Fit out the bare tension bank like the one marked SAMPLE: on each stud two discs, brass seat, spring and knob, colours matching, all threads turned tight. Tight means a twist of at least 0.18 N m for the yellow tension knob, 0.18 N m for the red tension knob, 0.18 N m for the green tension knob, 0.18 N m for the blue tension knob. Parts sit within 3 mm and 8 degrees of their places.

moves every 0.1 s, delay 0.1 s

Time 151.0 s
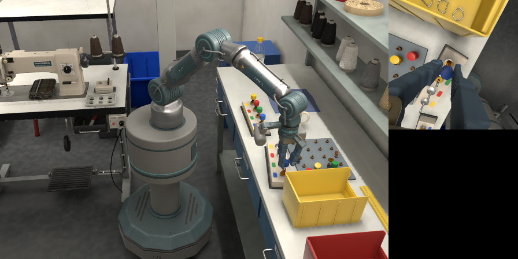C534 R588740536500600500402500481024e524648600

R499504500
R499505501
hold
hold
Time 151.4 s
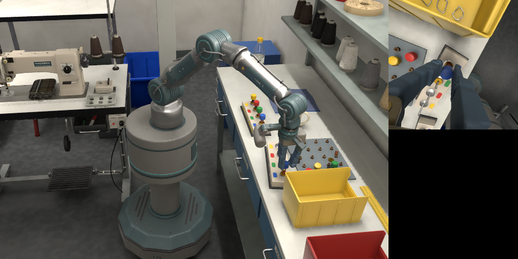C534 R588742536500600500402500481024e524649599

hold
hold
R499501501
R499503501
R499503501
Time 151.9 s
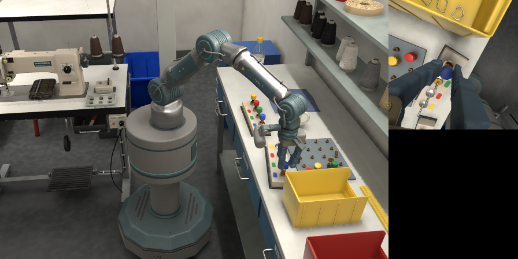C534 R588743536500600500402500481024e524649599

hold
hold
R499499502499516499500
R498499504499533499500
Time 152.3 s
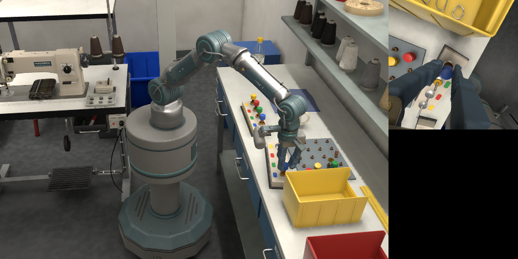C534 R588743536500600500401500489024e524649599

R498499506500548499500
R499499507500556499500
R500499508500560499500
R502499507500561499500
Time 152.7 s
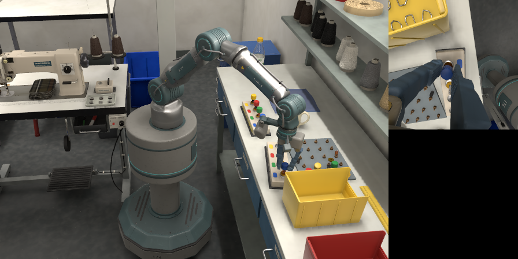C534 R588743538500600500421500561024e524648601

R503499507499561499500
R505499506499560499500
R506499504499560499500
R506499503499561499500
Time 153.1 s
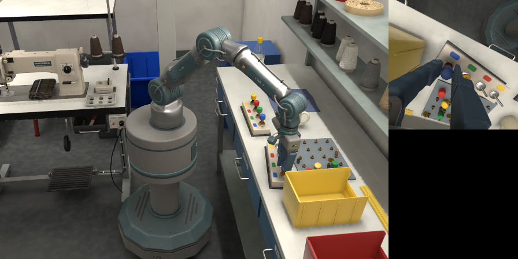C534 R589743541499600501497499600024e525648602

R507499501499561499500
R507499500498560499500
R506499498498560499500
R506499497498561499500
